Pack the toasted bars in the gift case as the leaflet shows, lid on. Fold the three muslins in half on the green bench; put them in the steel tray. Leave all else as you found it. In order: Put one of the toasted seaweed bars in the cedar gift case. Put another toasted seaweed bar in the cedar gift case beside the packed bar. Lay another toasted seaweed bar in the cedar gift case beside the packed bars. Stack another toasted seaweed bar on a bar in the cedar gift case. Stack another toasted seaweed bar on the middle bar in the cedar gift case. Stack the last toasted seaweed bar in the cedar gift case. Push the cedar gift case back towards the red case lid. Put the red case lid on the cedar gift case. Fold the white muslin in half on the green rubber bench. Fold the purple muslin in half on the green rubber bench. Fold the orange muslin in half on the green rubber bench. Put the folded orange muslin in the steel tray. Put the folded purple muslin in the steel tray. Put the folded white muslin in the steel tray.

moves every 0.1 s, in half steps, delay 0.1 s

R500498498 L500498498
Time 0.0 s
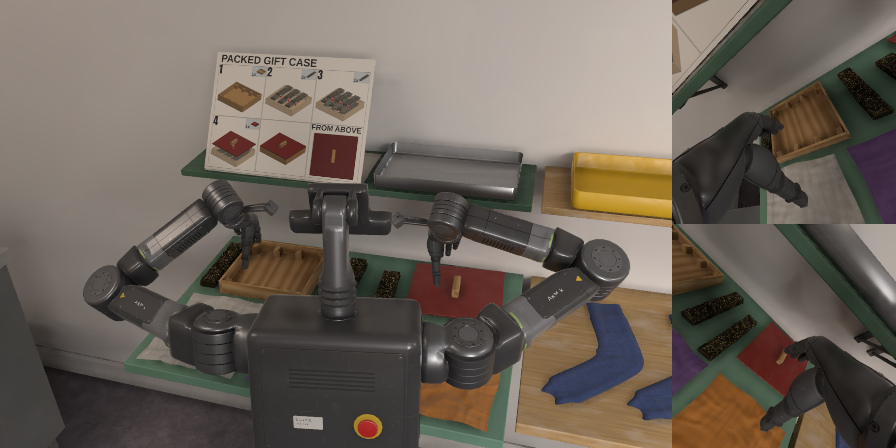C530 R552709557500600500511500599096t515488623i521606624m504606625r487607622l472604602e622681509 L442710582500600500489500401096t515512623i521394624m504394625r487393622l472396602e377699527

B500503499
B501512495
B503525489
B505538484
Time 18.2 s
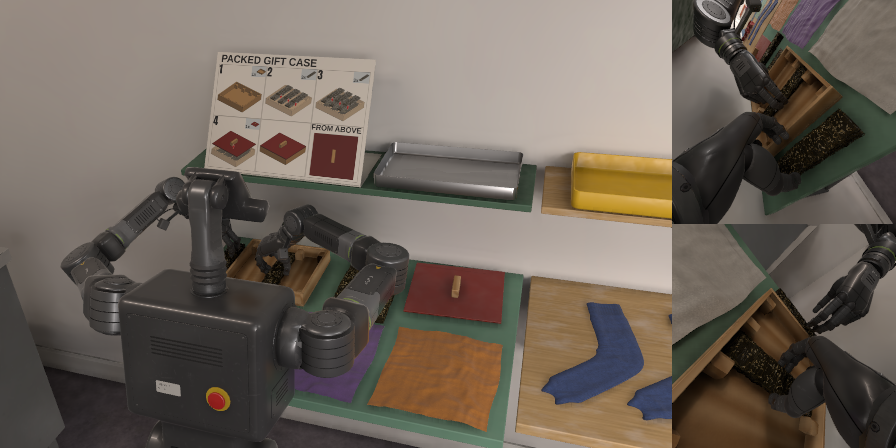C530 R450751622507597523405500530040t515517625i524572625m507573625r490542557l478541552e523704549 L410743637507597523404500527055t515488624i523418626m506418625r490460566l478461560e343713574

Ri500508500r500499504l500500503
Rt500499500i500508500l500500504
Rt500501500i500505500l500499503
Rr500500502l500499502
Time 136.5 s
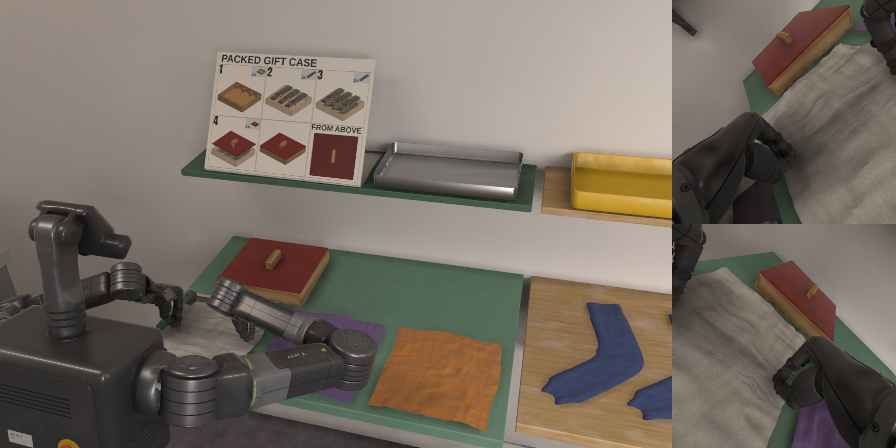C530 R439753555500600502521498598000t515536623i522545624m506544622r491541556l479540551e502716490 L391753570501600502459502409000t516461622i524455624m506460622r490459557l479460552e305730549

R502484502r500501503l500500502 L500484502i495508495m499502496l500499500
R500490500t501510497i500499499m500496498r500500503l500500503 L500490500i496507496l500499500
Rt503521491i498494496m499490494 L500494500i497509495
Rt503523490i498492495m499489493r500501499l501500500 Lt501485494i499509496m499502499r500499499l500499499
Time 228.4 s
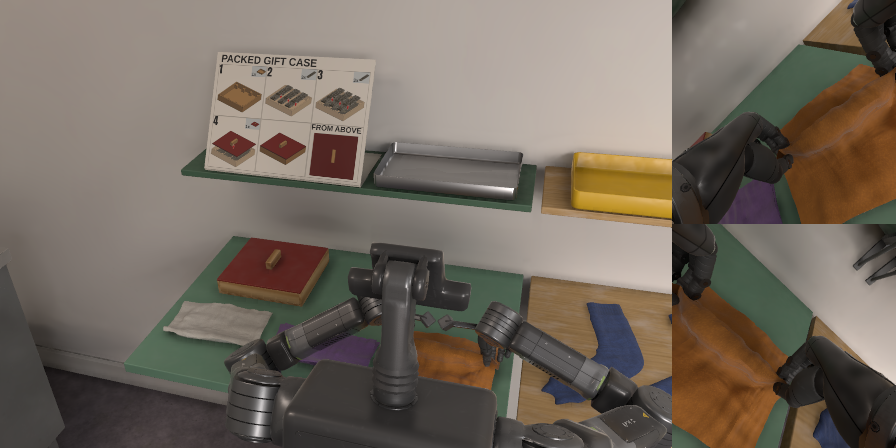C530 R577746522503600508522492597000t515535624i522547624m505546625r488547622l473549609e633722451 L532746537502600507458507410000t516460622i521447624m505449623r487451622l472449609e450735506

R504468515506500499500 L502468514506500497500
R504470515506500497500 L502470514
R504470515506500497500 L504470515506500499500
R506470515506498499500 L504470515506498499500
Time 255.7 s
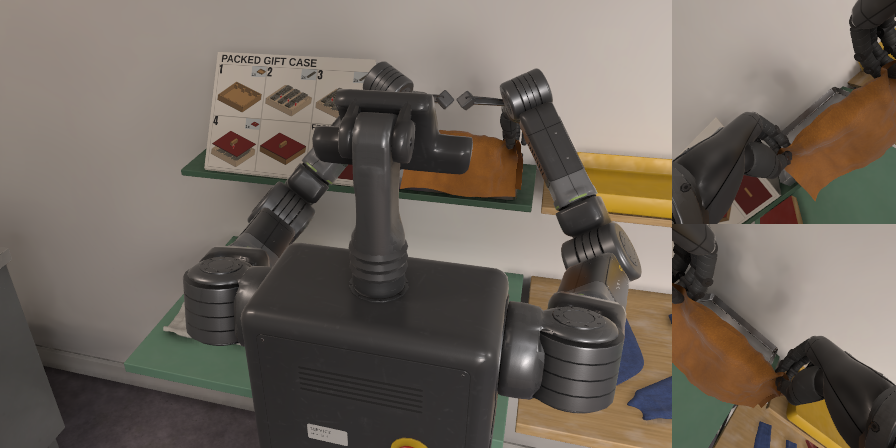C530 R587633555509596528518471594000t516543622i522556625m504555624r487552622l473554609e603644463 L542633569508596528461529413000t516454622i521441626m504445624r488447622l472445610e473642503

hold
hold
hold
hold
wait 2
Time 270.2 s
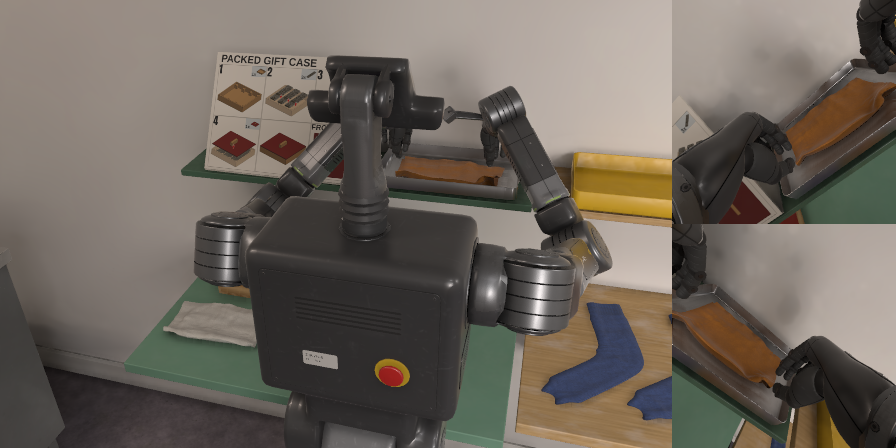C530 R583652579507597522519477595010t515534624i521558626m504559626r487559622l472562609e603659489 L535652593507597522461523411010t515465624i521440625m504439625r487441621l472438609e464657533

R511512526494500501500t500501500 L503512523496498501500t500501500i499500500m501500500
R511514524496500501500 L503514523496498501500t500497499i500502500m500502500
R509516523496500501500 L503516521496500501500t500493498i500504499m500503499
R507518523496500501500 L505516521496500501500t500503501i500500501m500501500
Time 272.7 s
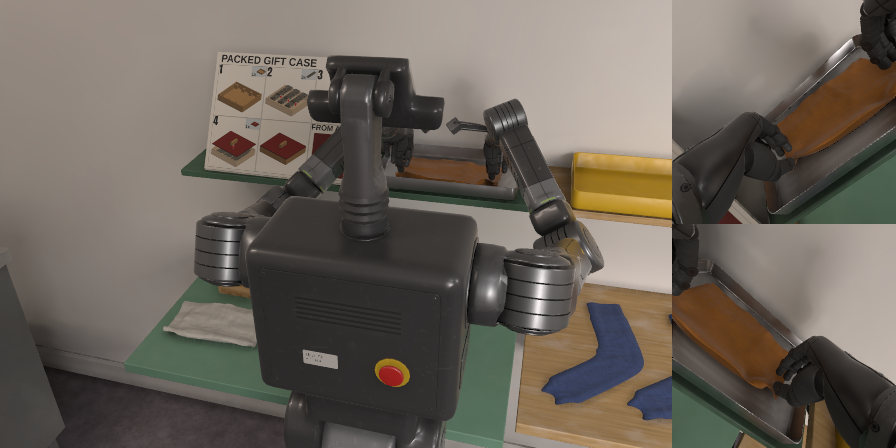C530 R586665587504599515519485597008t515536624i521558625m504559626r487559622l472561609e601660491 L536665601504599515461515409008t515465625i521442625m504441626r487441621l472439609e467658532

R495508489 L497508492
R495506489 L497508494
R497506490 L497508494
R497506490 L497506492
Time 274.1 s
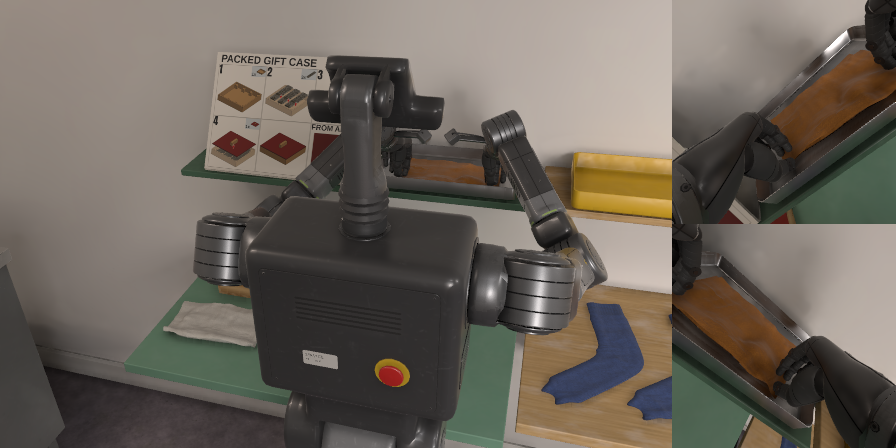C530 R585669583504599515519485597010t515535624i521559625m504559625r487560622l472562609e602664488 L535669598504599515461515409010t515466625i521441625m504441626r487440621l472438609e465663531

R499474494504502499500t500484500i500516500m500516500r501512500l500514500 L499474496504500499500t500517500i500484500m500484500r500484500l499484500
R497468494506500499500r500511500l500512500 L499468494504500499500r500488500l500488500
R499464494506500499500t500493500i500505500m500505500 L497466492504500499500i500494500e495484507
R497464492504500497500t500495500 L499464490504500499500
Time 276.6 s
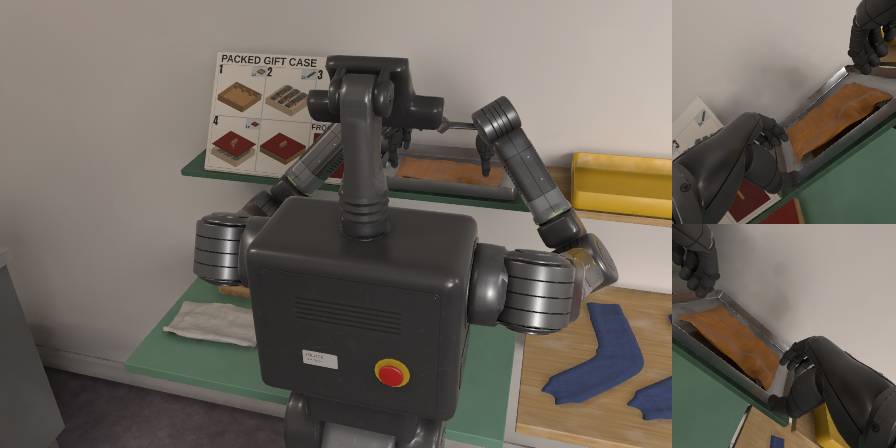C530 R579650570509595529519469593049t515515624i521579626m504579625r488579622l472581609e605663486 L533649584509595529462530413048t515485625i521422625m504422625r487421621l472419609e460660532

B491515500
B484527500
L484494496502500498500 B478536500
B472545500
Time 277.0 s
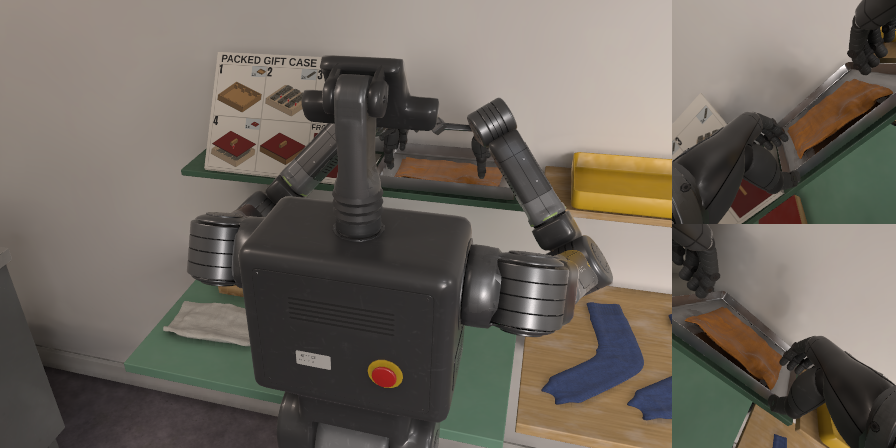C530 R574650568509595529519470593049t515515624i521579626m504579625r488579622l472581609e599663484 L529650582508595529461530413048t515485625i521422625m504422625r487421621l472419609e454661531

B468552500
B466556500
B465558500
L502500500 B465557500
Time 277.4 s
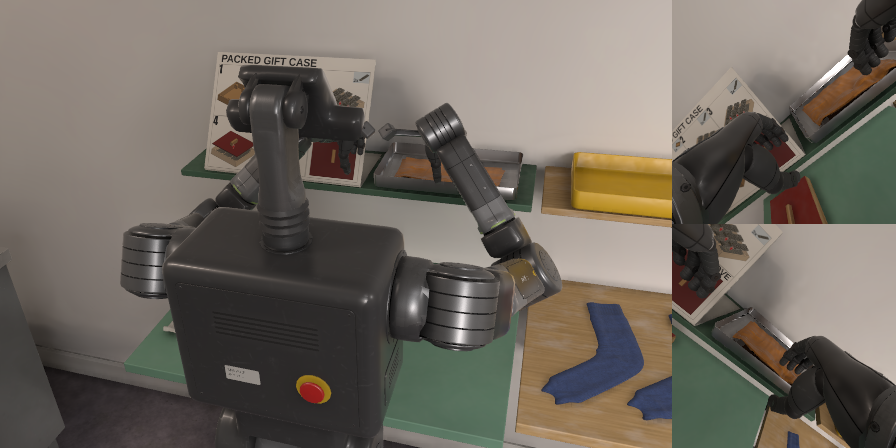C530 R549649562509595530518469593049t515515624i521579626m504579625r488579622l472581609e576663479 L503649576509595530462531413048t515485625i521422625m504422626r487421621l472419609e430661525

B467554501
B471548501
B475541500
B480532500
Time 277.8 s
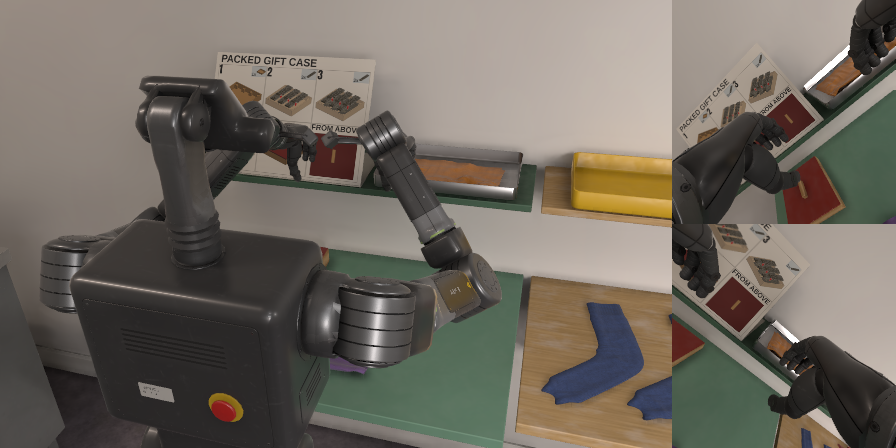C530 R522649556510595530518469593049t515515624i521579626m504579625r488579622l472581609e550663472 L477649570509595530462531413048t515485625i521422625m504422625r487421621l472419609e405661518

B486522500
B493511500
hold
hold
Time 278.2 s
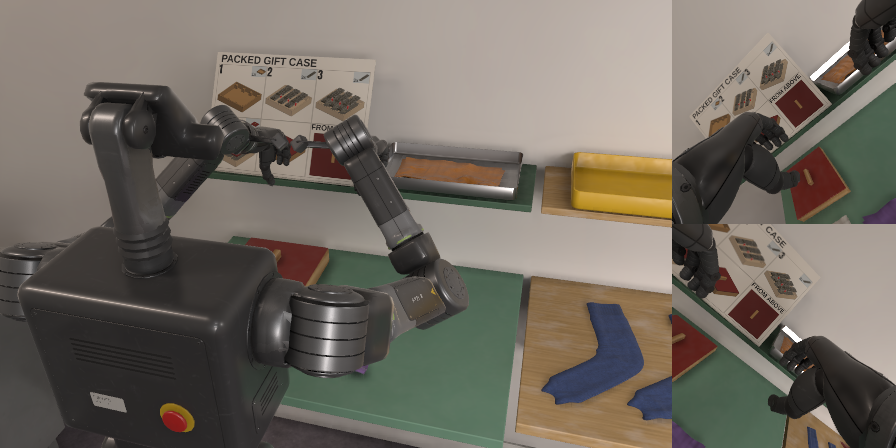C530 R511649552510595529518469593049t515515624i521579626m504579625r488579622l472581609e539664469 L465649567509595530462531413048t515485625i521422625m504422625r487421621l472419609e394660515

hold
hold
hold
hold
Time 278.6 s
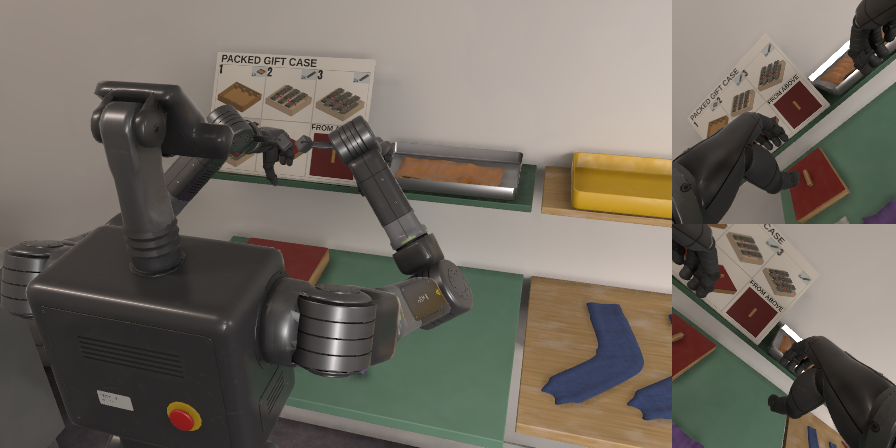C530 R513650553509595529519469593049t515515624i521579626m504579625r488579622l472581609e539663469 L467649567509595529462531413048t515485625i521422625m504422625r487421621l472419609e394661515

hold
hold
hold
hold
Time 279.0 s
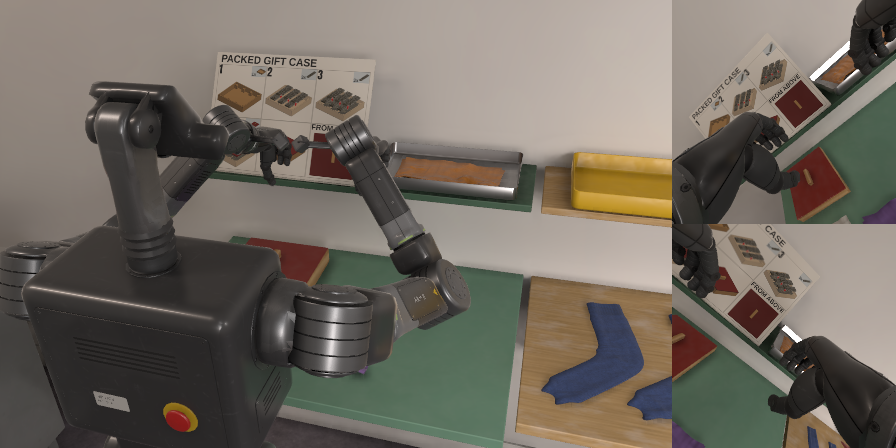C530 R512649553509595529518469593049t515515624i521579626m504579625r488579622l472581609e539663469 L466649567509595530462531413048t515485625i521422625m504422626r487421621l472419609e393661515

L498498498
R499504496e496510501 L498504498e504510499
R498514498e492522503 L498514498e508524497
R498528498e490536503 L501526496e510538497
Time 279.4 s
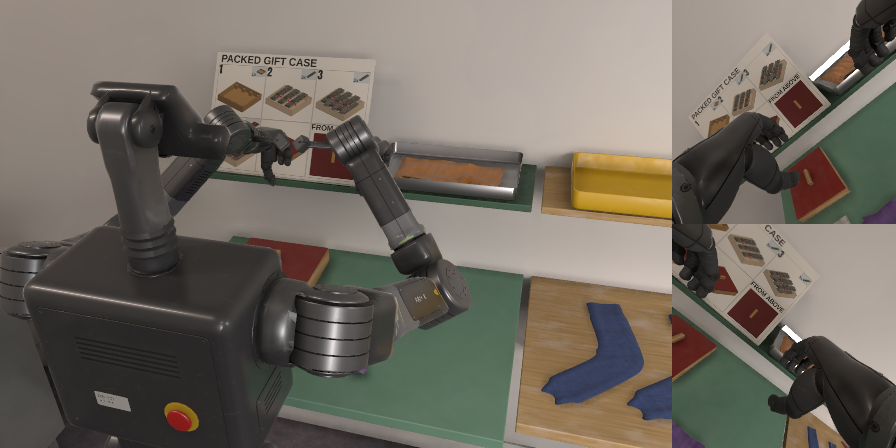C530 R512650553509595530518469593049t515515624i521579626m504579625r488579622l472581609e539664469 L466650567509595530462531413048t515485625i521422625m504422626r487421621l472419609e394661515

R500536498e491544505 L500536498e510546497
R500544498e492554503 L498546498e510556497
R500552498e492558503 L498554500e508562497
R498554500e494560501 L498554498e508560497
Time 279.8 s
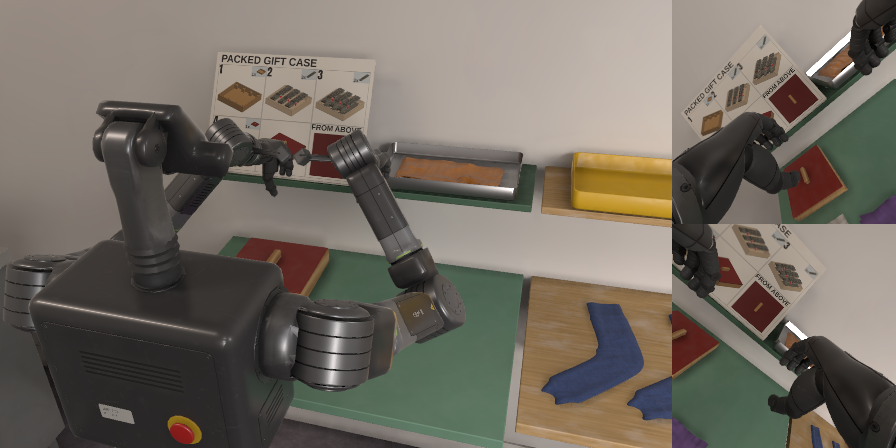C530 R512657553509595529519469593049t515515624i521579626m504579625r488579622l472581609e537673469 L466657567509595529462531413048t515485625i521422625m504422626r487421621l472419609e395670514

R498550500e496556503 L500550498e508556501
R500548500e495554505 L500548498e508554501
R500544498e497552508 L500544500e508552503
R500544498e497550508 L498544500e507552505
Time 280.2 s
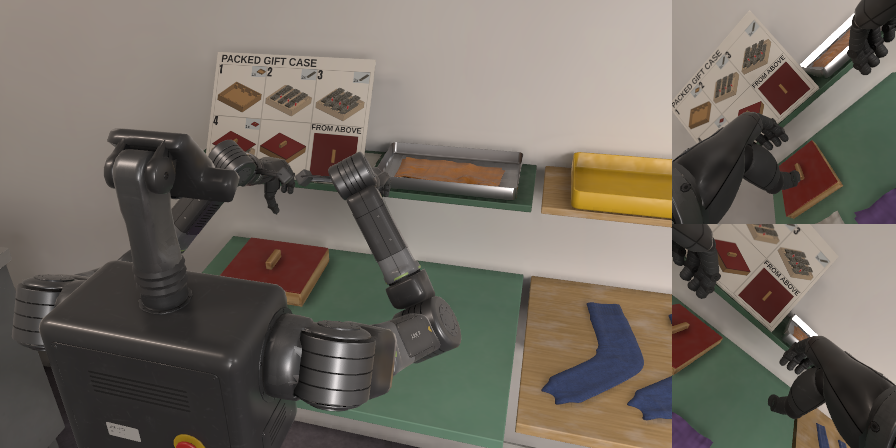C530 R512668553509595529518469593049t515515624i521579626m504579625r488579622l472581609e536684470 L466668567509595530462531413048t515485625i521422625m504422625r487421621l472419609e397682514

R498544498500500500500e497552510 L498544498500500500500e507552505
R498544498e497552510 L500544498e509552507
R500544498e497552510 L500544498e509552507
R500542498e498550512 L500542498e509550507
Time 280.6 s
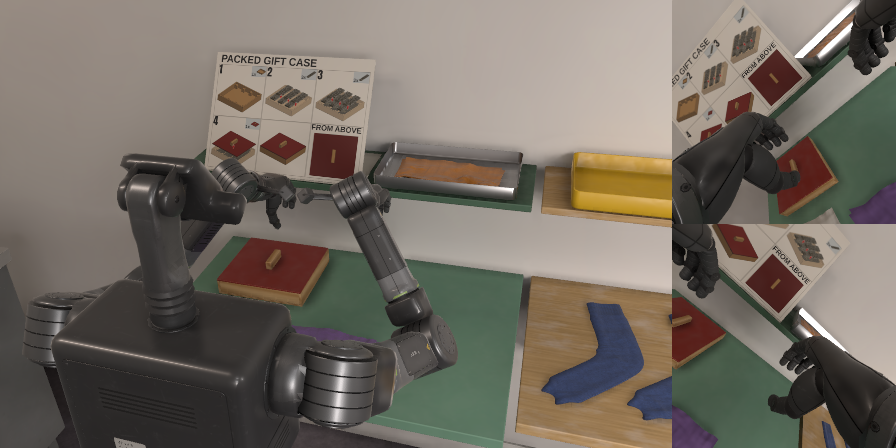C530 R512678553509595529519470593049t515515624i521579626m504579625r488579622l472581609e535695471 L466678567509595529462530413048t515485625i521422625m504422625r487421621l472419609e398693515

R500544498e498552512 L500544498e509552507
R500544498500500500500e498554512 L500544498e509554509
R500546500e498554514 L498546500498500500500e509556509
R498544500e498554514 L498544498e511554509
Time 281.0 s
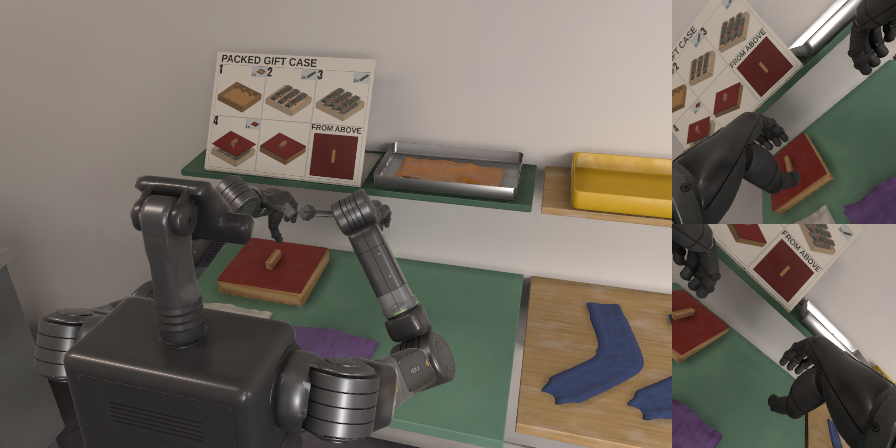C530 R512687553509595529519470593049t515515624i521579626m504579625r488579622l472581609e535706473 L467687567509595529462530413048t515485625i521422625m504422625r487421621l472419609e399704516

R498544498e498554514 L498544498e511554509
R498540498e498552516 L500540498e511552511
R500540498e498552518 L498540498e511554511
R498542498e498554518 L500542498e513556512
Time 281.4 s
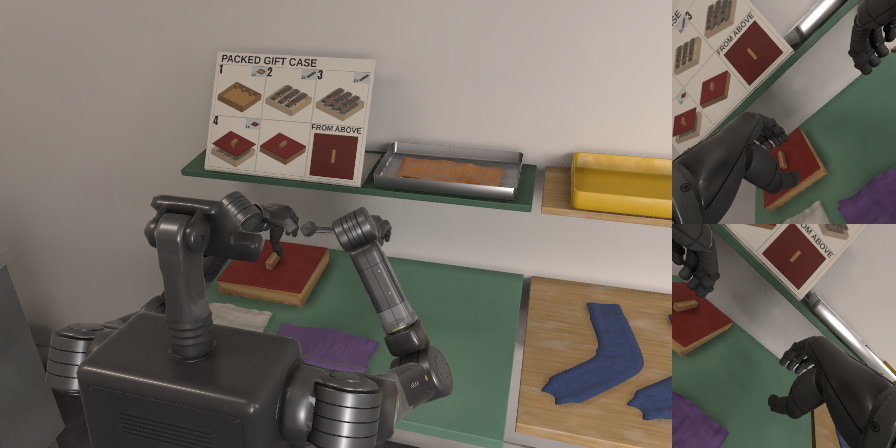C530 R512697553509595529519470593049t515515624i521579626m504579625r488579622l472581609e535717476 L466696567509595528462530412048t515485625i521422625m504422626r487421621l472419609e401715518

R500542498e498554518 L500542498e512556514
R500542498e497556520 L500540498e514556514
R501534496e495552524 L499534496502500500500e516554516
R499526496e494546530 L499528496e520548521
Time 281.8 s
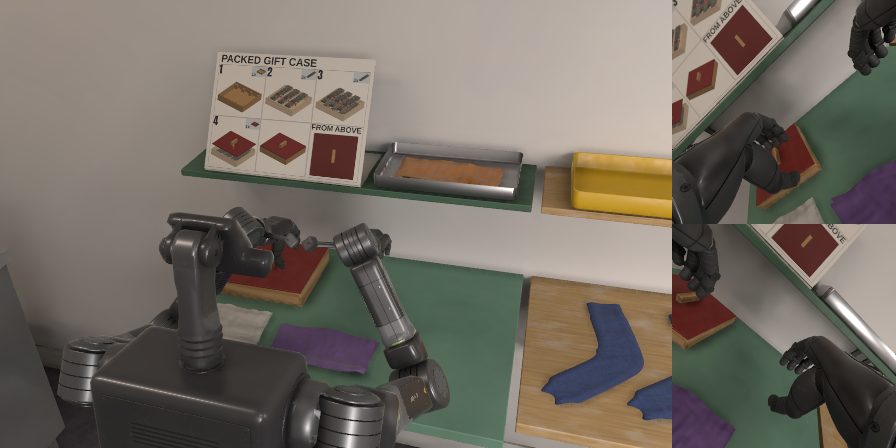C530 R512705553509595529519470593049t515515624i521579626m504579625r488579622l472581609e535728479 L467705567509595528462530413048t515485625i521422625m504422625r487421621l472419609e404726521

R497514496e495532524 L499514496e518534516
R499502496e494516513 Le513518506
L499494496502500500500
hold
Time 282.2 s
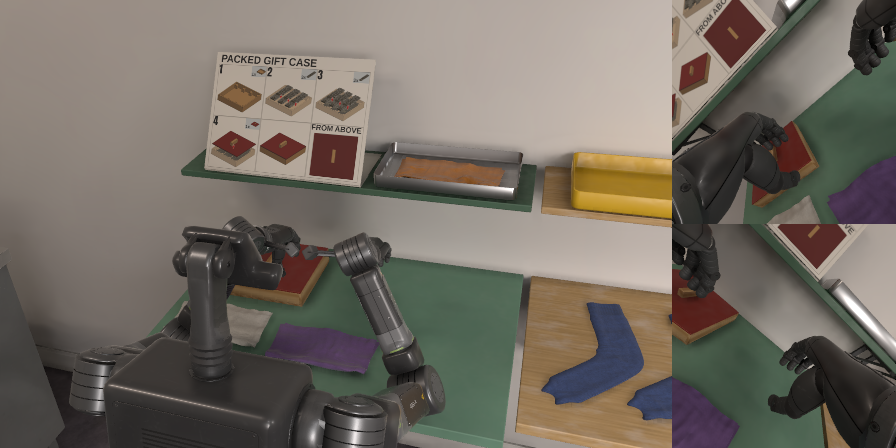C530 R512709553509595529519470593049t515515624i521579626m504579625r488579622l472581609e534735484 L466709567509595529462530413048t515485625i521422625m504422626r487421621l472419609e408733524

R498502498500500500500
hold
hold
B498500500
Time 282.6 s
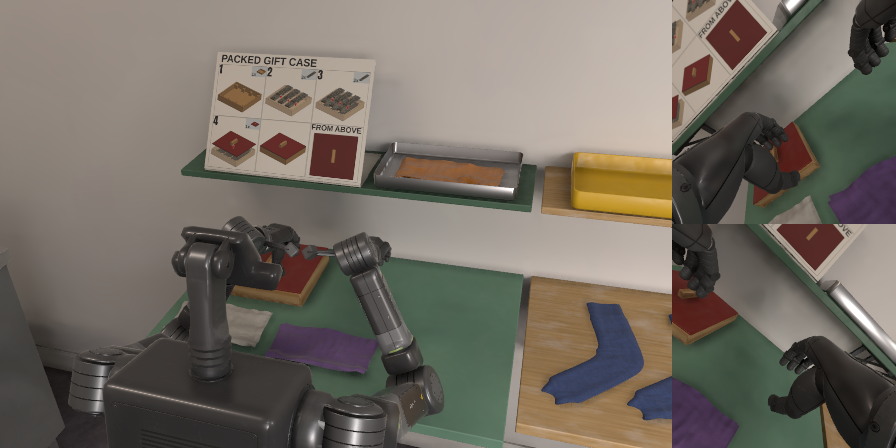C530 R512709552509595529519469593049t515515624i521579626m504579625r488579622l472581609e533735484 L466708567509595530462531413048t515485625i521422625m504422625r487421621l472419609e407733524

B489499499
B477497498
B472496497
B477497498
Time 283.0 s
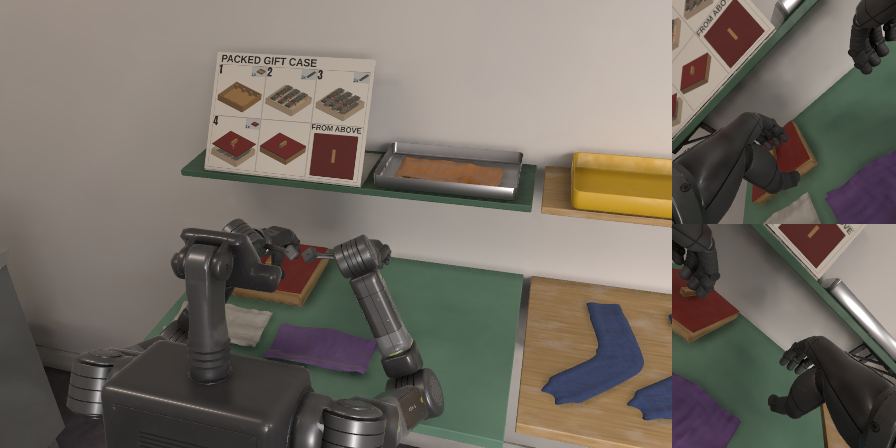C530 R512709549509595529519470593049t515515624i521579626m504579625r488579622l472581609e533735480 L466709564509595529462530413048t515485625i521422625m504422625r487421621l472419609e407733520

hold
hold
hold
L500502502
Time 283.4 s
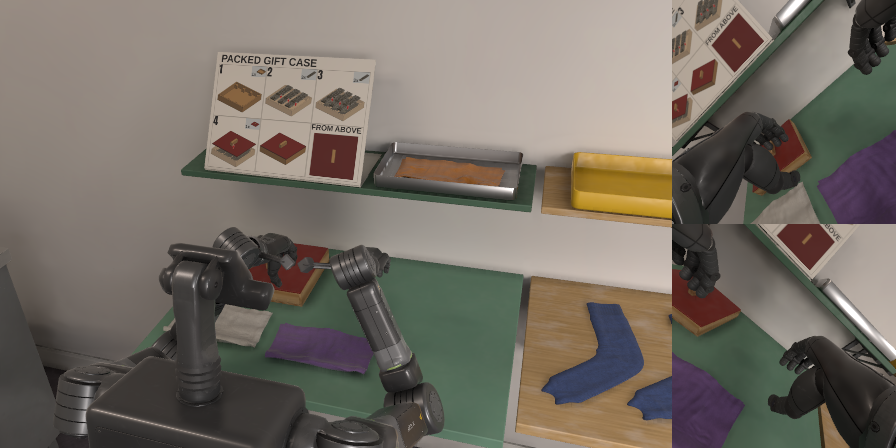C530 R511709541509595530519469593049t515515624i521579626m504579625r488579622l472581609e532735473 L465708556509595530461531413048t515485625i521422625m504422625r487421621l472419609e406733513

hold
hold
hold
hold
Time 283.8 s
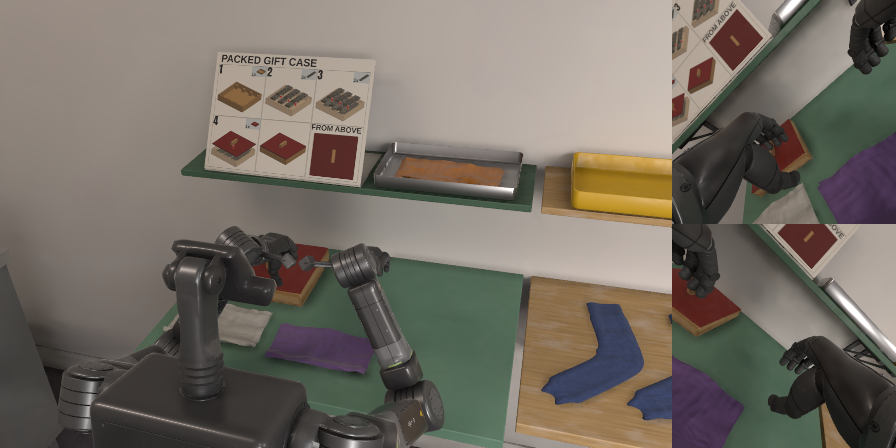C530 R511709542509595529519469593049t515515624i521579626m504579625r488579622l472581609e532735474 L465708557509595530461531413048t515485625i521422625m504422625r487421621l472419609e406733514

hold
hold
R499500496 L499500496
R497506492e515500494 L497506492e483498504
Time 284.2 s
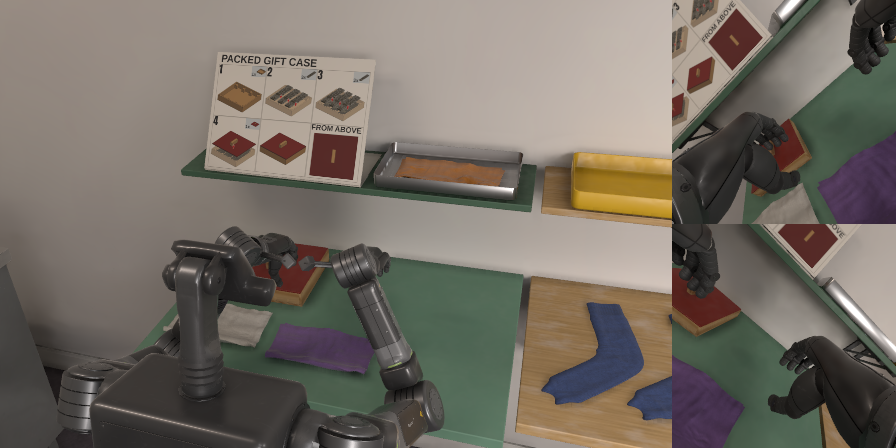C530 R511709542509595529519470593049t515515624i521579626m504579625r488579622l472581609e532735474 L465709557509595530461531413048t515485625i521422625m504422625r487421621l472419609e406733514

R496514487498500500500e526498487 L494514487498500502500e471498506
R494522485496500501500e532496484 L492520485496500501500e463496505
R492526483496500501500e531500482 L492526483496500501500e464500501
R491532479496500501500e521510480 L491532479494500501500e470510496
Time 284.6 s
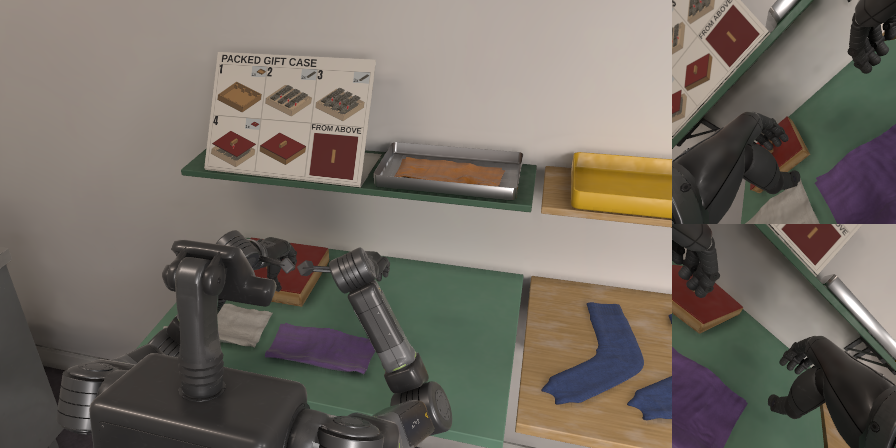C530 R510712541509596528519471594049t515515624i521579626m504579625r488579622l472581609e536734472 L464711555508595529461530413048t515485625i521422625m504422625r487421621l472419609e402733515

R491532479494498501500 L491534479494500501500e481518492
R489532478494498503500 L491532479494500501500
R491532479 L491532479496500501500
R491532479496500501500 L491530477496500501500
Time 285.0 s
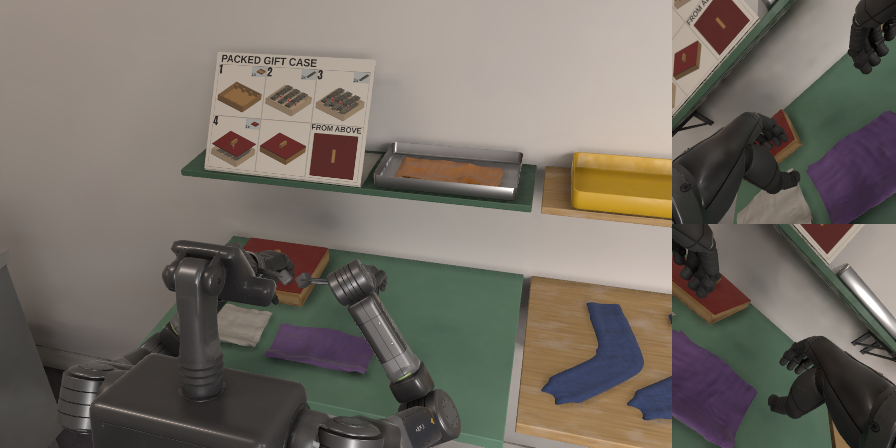C530 R508718537508597525519474595049t515515624i521579626m504579625r488579622l472581609e539737468 L463718551507597525461526412048t515485625i521422625m504422625r487421621l472419609e397736513

R491532479494500501500 L489532476496498501500
R491532479494500501500 L489532478494498501500
R491532479494500501500 L490532481494500501500
R491532479 L491532479494500501500
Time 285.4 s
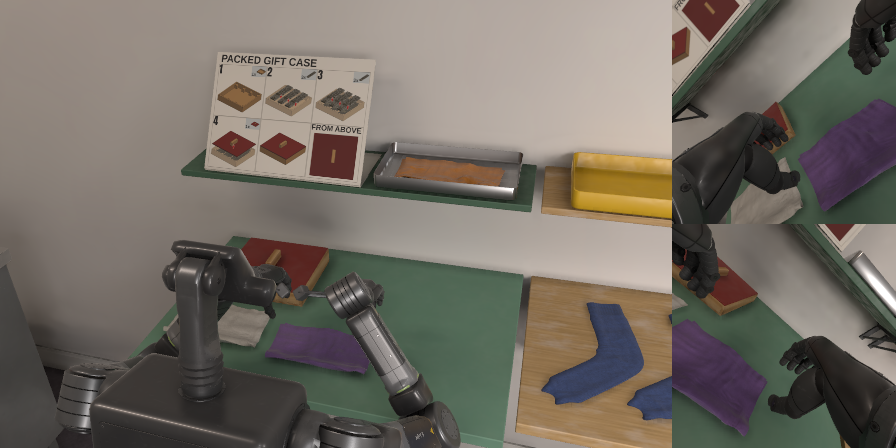C530 R507725533507597522519478596049t515515624i521579626m504579625r488579622l472581609e538742464 L461725547506597522462523410048t515485625i521422625m504422625r487421621l472419609e394741510

R491532479496500501500 L491532477496500501500
R491532479496498501500 L491532477496500501500
R490532481494498501500 L491532479496500501500
R490532481494500501500 L490534481494500501500
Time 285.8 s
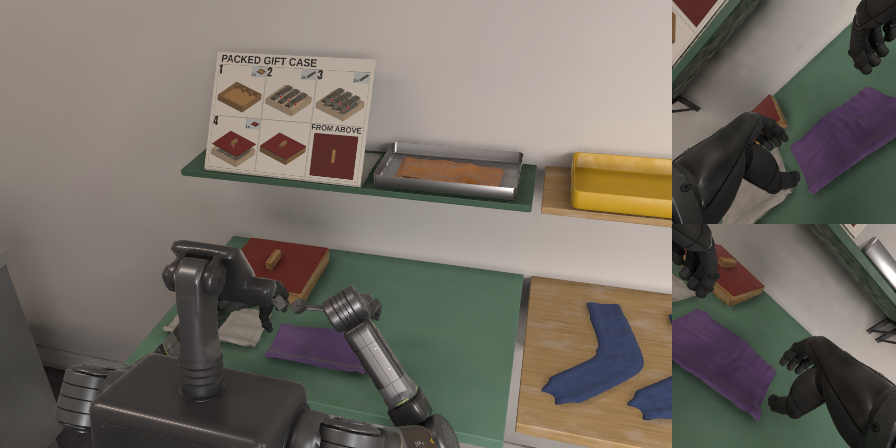C530 R505732528506598518519481596049t515515624i521579626m504579625r488579622l472581609e538746460 L459732543506598519461519410048t515485625i521422625m504422625r487421621l472419609e392745507

R492532483492500503500 L492532483492500503500
R494534485490500503500 L494534485490500503500
R496536487487500504500 L496536487487498504500
R497538490487500504500 L497538490487500504500
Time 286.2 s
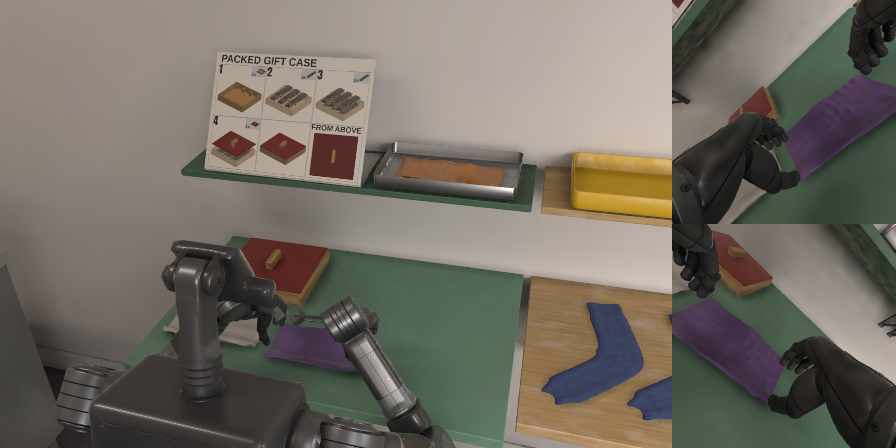C530 R503739525504599513519487597049t515515624i521579626m504579625r488579622l472581609e537750457 L457739539504599513461514409048t515485625i521422625m504422625r487421621l472419609e389749503

R497538492487500504500 L499538492487500504500
R499536496490500503500 L499538494490500503500
R498534498492500501500 L498534498492500503500
R500530498494500501500 L498530500494500501500
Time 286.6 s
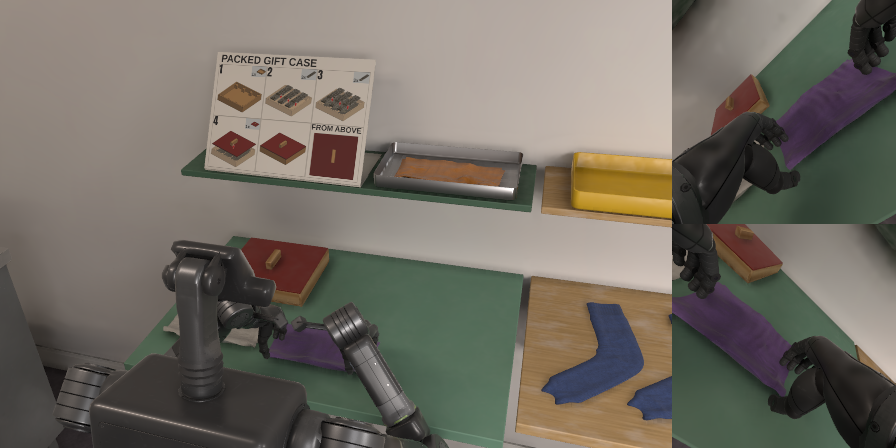C530 R503747523501600504519495598049t515515624i521579626m504579625r488579622l472581609e536753454 L457747537501600505461505408048t515485625i521422625m504422625r487421621l472419609e389752501

R500522498 L498522500
R500514498 L500514498498500500500
hold
hold
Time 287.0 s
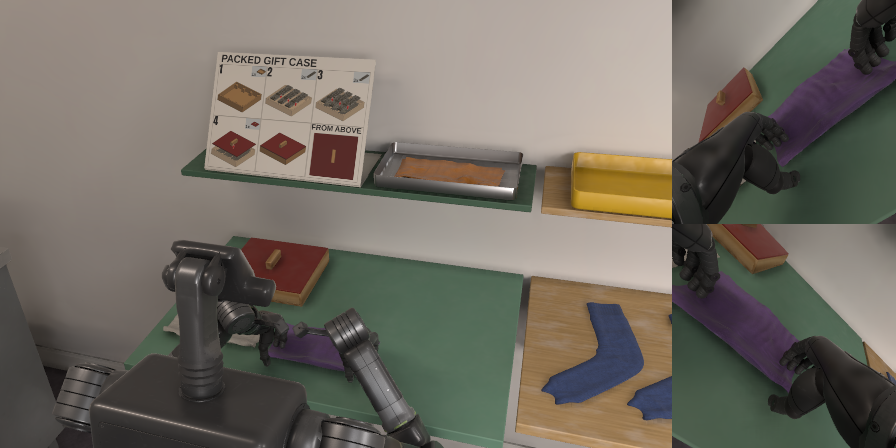C530 R502752523501600502519498598049t515515624i521579626m504579625r488579622l472581609e536754452 L456752537501600501461502408048t515485625i521422625m504422625r487421621l472419609e387754498

R500498500
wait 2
R498500498 L498500500
R498504498 L498504500
R500506498 L498506498
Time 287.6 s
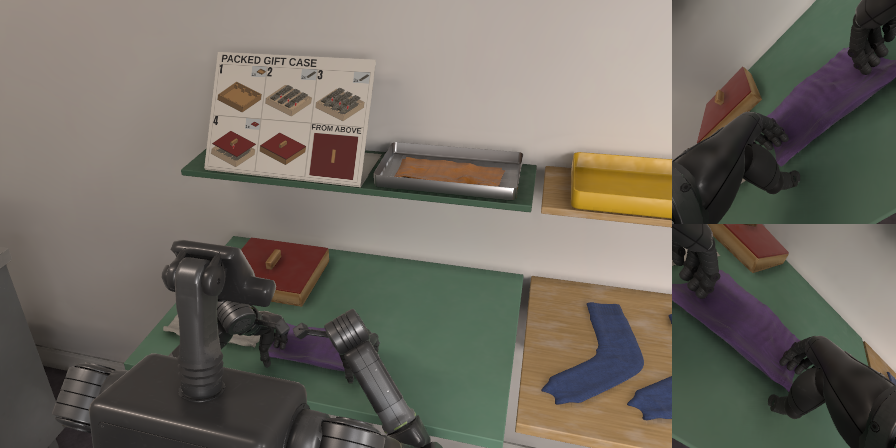C530 R503753523501600502519498598049t515515624i521579626m504579625r488579622l472581609e536754451 L457753537501600501461501408048t515485625i521422625m504422625r487421621l472419609e387754498

R500504498 L500504498
R500502498 L500502498
R500504498
Lt500500499
